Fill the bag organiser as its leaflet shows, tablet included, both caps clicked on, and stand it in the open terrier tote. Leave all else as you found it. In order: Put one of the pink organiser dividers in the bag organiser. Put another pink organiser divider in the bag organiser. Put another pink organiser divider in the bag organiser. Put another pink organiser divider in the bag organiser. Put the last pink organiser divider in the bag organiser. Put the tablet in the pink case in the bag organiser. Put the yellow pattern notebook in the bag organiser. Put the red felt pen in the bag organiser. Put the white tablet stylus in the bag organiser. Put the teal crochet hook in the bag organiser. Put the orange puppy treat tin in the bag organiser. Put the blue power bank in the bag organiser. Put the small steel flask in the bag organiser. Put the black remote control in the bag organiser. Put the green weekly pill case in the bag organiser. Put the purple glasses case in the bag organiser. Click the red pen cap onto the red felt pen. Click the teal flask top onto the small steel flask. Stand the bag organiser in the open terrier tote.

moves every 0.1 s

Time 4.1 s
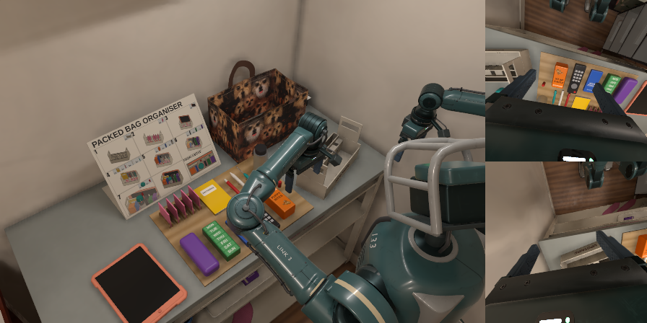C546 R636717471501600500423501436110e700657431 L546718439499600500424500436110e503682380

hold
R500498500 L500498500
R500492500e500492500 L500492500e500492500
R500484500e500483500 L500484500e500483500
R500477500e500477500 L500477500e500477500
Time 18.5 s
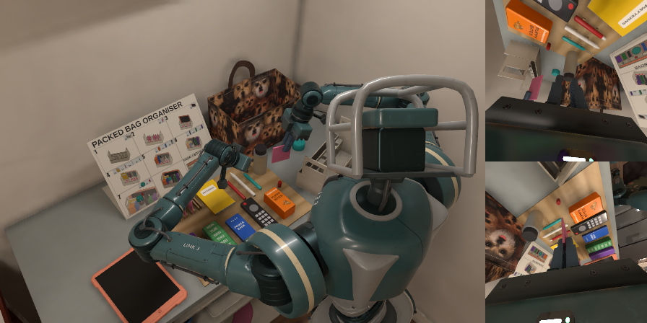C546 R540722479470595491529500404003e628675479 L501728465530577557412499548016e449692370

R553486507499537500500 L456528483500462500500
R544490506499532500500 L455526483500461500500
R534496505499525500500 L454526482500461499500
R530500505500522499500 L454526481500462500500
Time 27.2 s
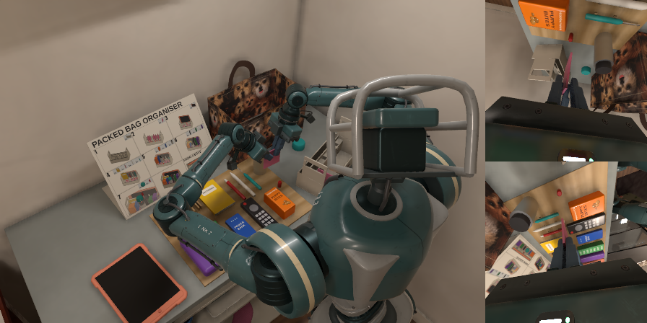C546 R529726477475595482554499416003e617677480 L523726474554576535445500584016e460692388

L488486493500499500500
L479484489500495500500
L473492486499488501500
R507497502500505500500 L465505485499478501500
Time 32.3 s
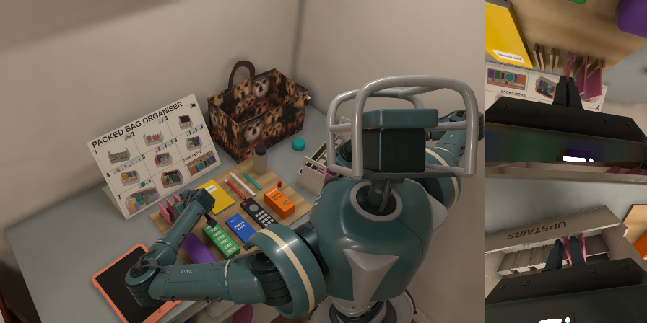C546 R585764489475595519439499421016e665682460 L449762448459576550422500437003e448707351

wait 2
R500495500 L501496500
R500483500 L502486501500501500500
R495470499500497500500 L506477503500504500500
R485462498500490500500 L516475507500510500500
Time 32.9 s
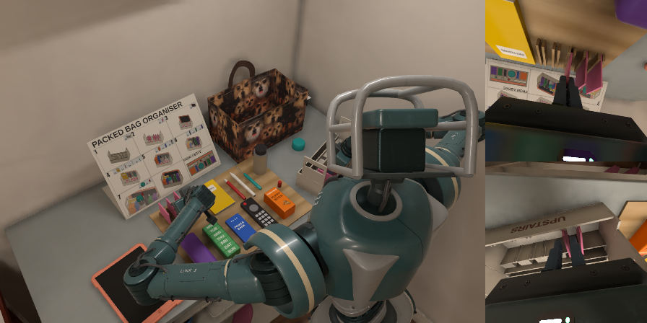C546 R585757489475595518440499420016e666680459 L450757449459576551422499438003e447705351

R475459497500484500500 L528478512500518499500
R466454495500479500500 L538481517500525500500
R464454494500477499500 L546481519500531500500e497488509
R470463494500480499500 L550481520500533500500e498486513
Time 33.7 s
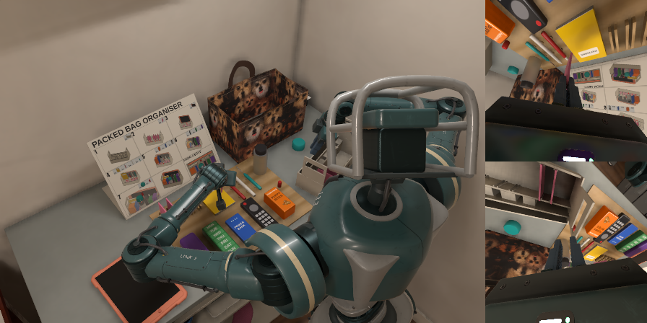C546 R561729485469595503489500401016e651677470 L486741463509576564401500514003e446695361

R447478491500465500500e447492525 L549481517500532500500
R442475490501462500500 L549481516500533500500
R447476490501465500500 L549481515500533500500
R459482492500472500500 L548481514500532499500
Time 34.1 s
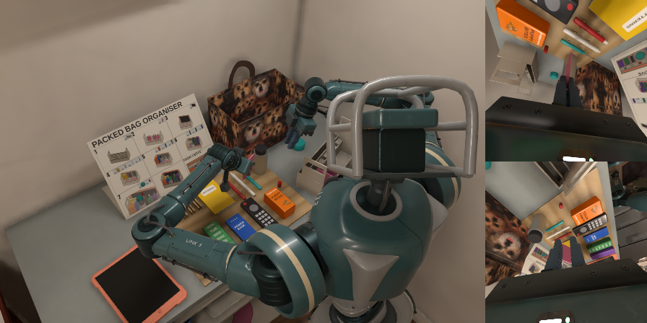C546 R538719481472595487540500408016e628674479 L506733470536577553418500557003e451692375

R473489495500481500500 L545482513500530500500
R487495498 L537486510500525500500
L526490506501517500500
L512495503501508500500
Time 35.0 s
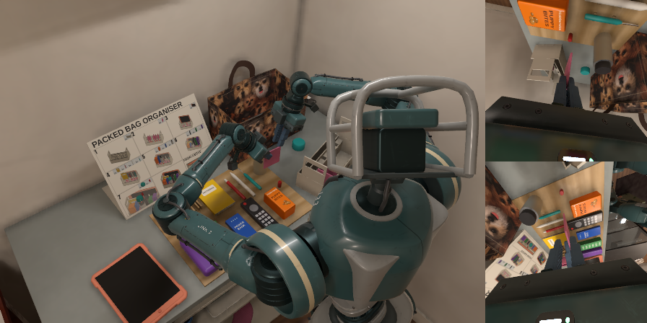C546 R531716480474595483554500416016e619673480 L523726474553576536445500583003e459691388

R499513497500499500500
R498522495
R496524495
R496519496
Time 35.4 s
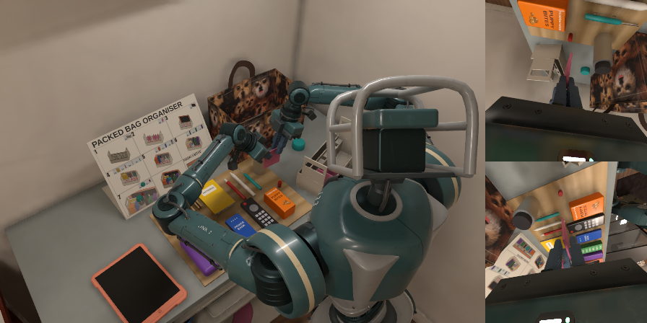C546 R530725478475595483555500417016e618677480 L523726474553576536444500583003e459691388

R497510498
hold
hold
R500500500500500501484
hold
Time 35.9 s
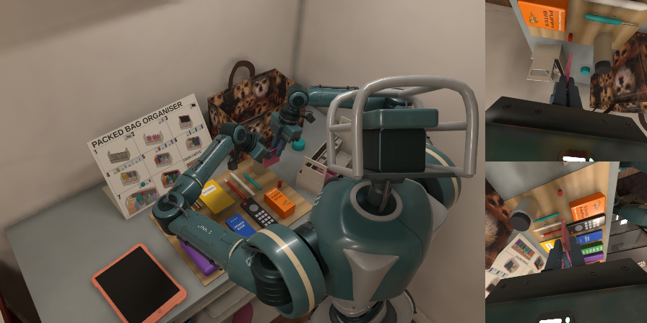C546 R530726478474595483555500417016e618678480 L523726474553576536444500583003e459691388

hold
hold
hold
hold
L500500500500500500513
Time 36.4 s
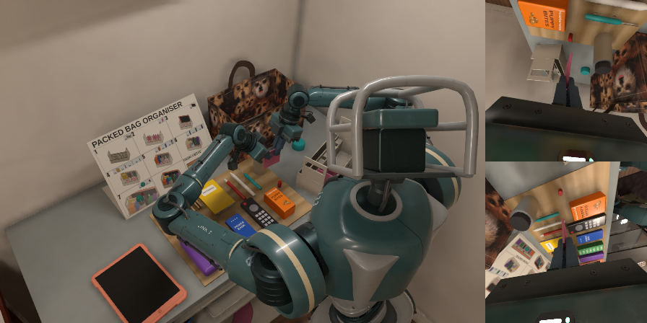C546 R530726478474595483555500417003e618678480 L523726474553576536445500583003e459691388

hold
hold
hold
hold
hold
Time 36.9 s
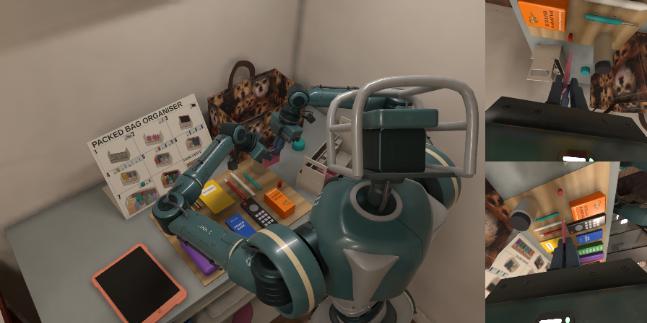C546 R530726478474595483555500417003e618678480 L523726474553576536445500583016e459691388

L497496498
L489488494500499500500e492491493
L481483489500496500500e485488484
L474489485500490500500
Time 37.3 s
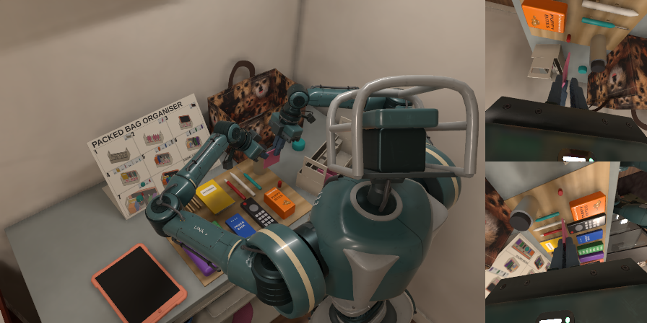C546 R530726478474595483555500417003e618678480 L517722471552576538441499581016e456688385

R504498502500503500500 L466501483500482500500
R516494506500509500500e518492499 L456515481500472500500
R530489512500516500500 L450524478499465500500
R543484517500523500500 L447526476500463499500
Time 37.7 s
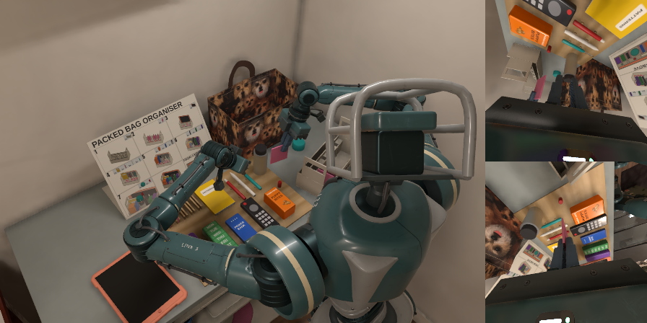C546 R538723481471595488541500409003e625676480 L499728462532576556413499550016e447689368

R547483518500526500500 L446525476500462500500
R540489515500522499500 L445527475500461500500e492506461
R531496512500517499500 L445527474500461500500
R527503510499515500500 L444527473500462500500
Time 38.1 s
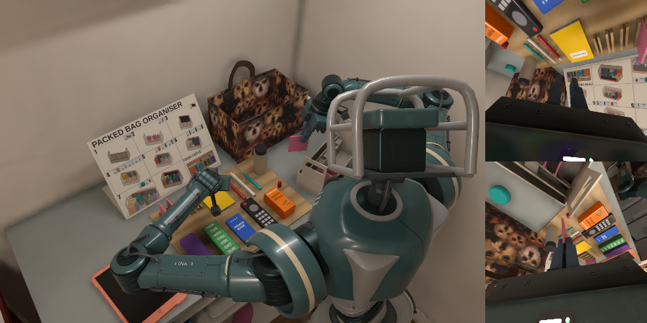C546 R554719487469595497511500401003e642673475 L476739451498576565400500497016e443692351

R532512512499517500500 L444528472500462500500
R542520517500522500500 L445526472500461500500
R551527519500527500500 L449524473500463500500
R556530521500530500500 L458519478500470500500
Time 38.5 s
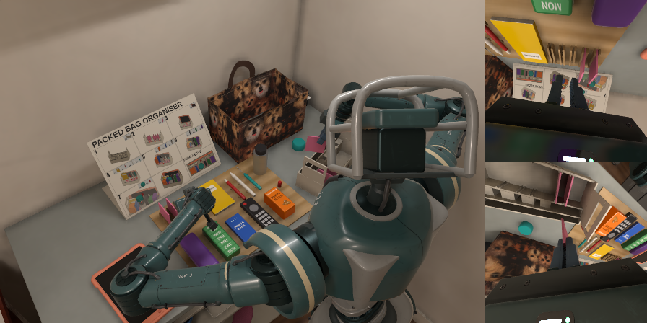C546 R572728493469595507477500403003e657676466 L454749440466576555415500447016e443698342

R556531521500530499500 L471514484500480500500
R553533520500528499500 L486507492500490500500e500500499
R546532517500524500500
R531529511500517500500
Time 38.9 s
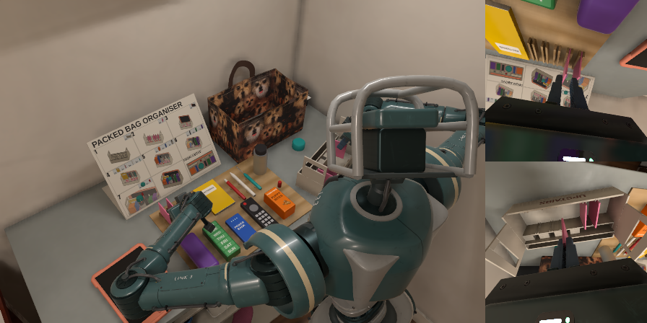C546 R593742501474595518443500418003e670677455 L448752437459576550423500436016e444699341

R516522505500509500500
R505512501
hold
R500500500
hold
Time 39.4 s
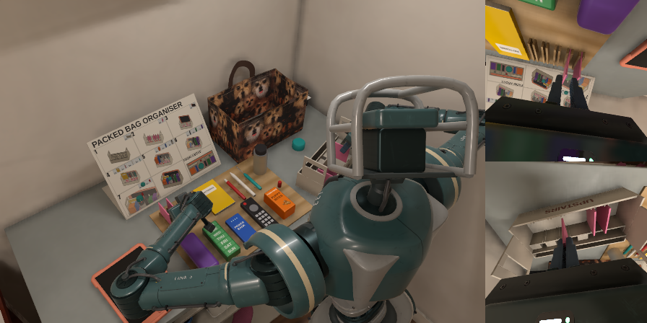C546 R596746502475595519439500421003e671677454 L448752437459576550423500436016e444699341

R500501500 L499503502
R499505499 L495510507499500500500
R498508499501500500500 L493513509
R498510500 L495509505
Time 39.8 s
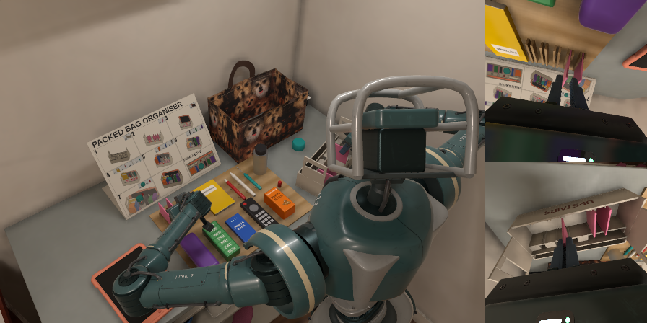C546 R595748502476595519439500421003e671677454 L447755439459577549423500436016e444700343

R499508500
L500500500500500501500
R500501500
hold
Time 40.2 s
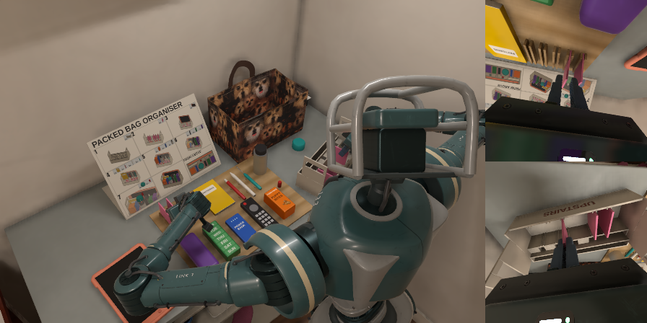C546 R595750502475595520439501421003e670678454 L447756440458576549423499436016e444701343

R500500500
R500503500 L499502501
R500511500 L496507505
R500518500 L493512508
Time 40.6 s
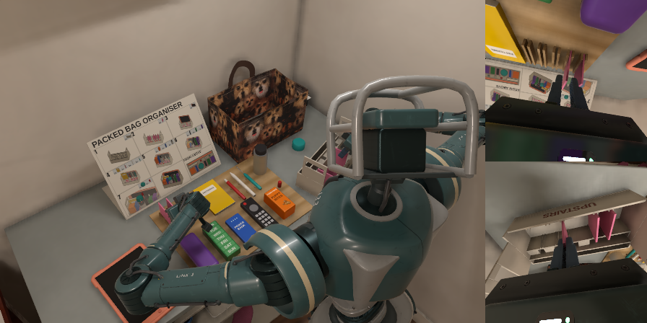C546 R595753502475595520439501421003e670678455 L445758441458576549423499436016e445701344

R500522500499500500500 L492514509
R500522499 L494512507501500499500
R500521499 L497507504
R500517499
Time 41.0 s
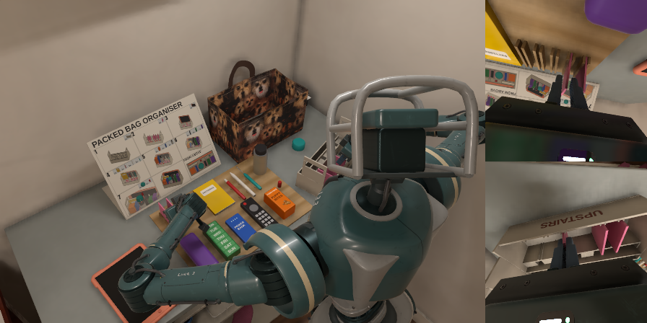C546 R595762502475595519439500421003e668680457 L443762444459576550423500436016e445703346

hold
R500503500
hold
hold
R500500500
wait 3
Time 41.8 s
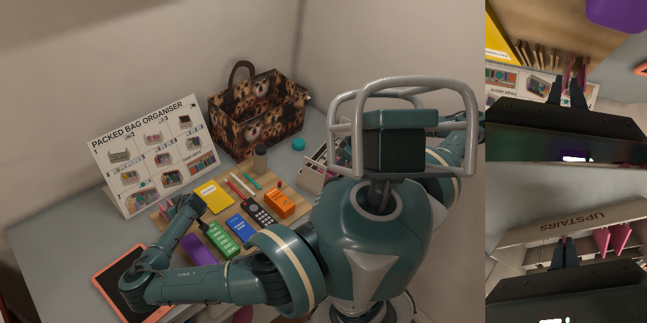C546 R595763502476595519439500421003e668681457 L443762444459576550423500436016e445703346

R500501500500500500513 L500500500500500500484
hold
R500501500
hold
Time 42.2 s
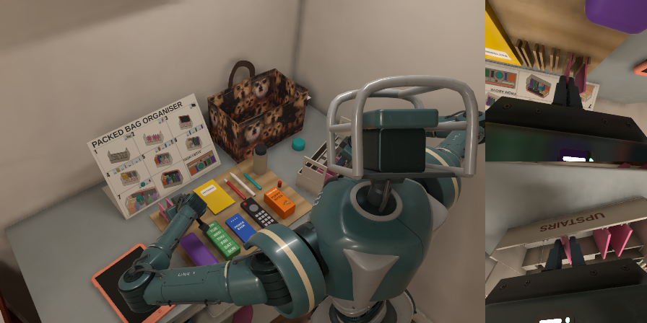C546 R595763501476595519439500421016e667681457 L443762444459576550423500436003e445703346

hold
hold
R500498500 L500497500
R500488500 L501487501500501500500
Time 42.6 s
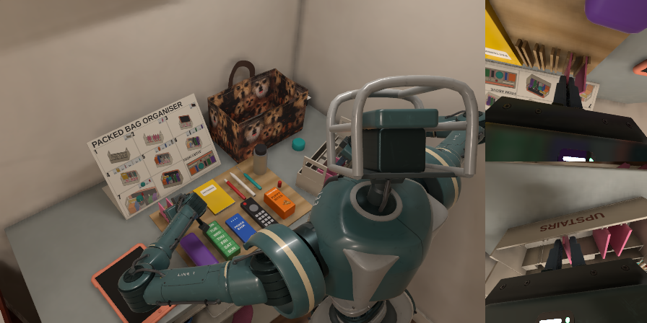C546 R595763501476595519439500421016e668681457 L443761444459576550423500436003e445703346

R497477500500499501500 L505478502500503500500
R490473497500495501500 L515476507500509500500
R480474493500489500500 L527478513501516500500
R466472489500482500500 L538481518500524500500
